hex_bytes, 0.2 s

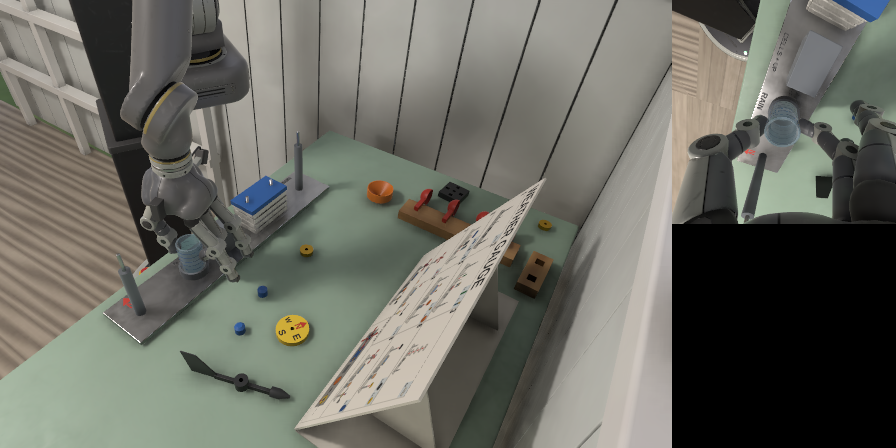R -236 596 575, -3 100 0, 96 3 -26, 36, tips 0 -32 175, 30 95 176, 0 27 176, -30 95 176. Base. Camera 665, 3 68 74, 100 -4 0

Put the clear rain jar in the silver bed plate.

8018017F7800800800CAF8006B98728008008008009DC8D9800800800800800800
